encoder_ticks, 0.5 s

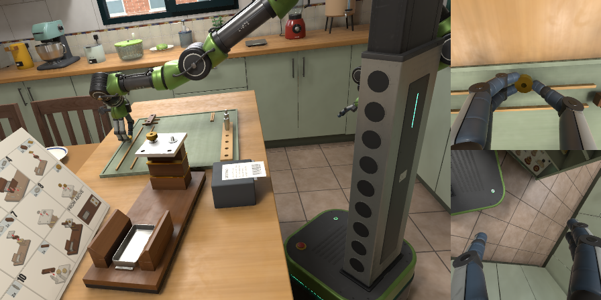R joints 3 -53 126 0 -88 0, 151 -223 755, 42 -2 -91, 91 -4 42, 126, tips 0 -75 146, 12 74 147, -12 74 147. L joints 46 51 36 40 -91 85, 581 644 893, 0 0 -100, 67 -74 0, 19, tips 0 17 144, 12 -18 146, -12 -19 147. Torso joints 637. Base. Camera -565 978 1386, 73 -50 -47, -61 -78 -11
2081,1448,3482,2048,1042,2047,126,0,-75,146,12,74,147,-12,74,147,2574,2630,2458,2501,1017,3013,19,0,17,144,12,-18,146,-12,-19,147,637,0,0,2048

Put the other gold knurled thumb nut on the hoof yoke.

2081,1447,3482,2048,1043,2047,126,0,-75,146,12,74,147,-12,74,147,2670,2468,2815,2478,1003,3310,4,0,-6,134,12,1,138,-12,1,139,637,0,0,2048
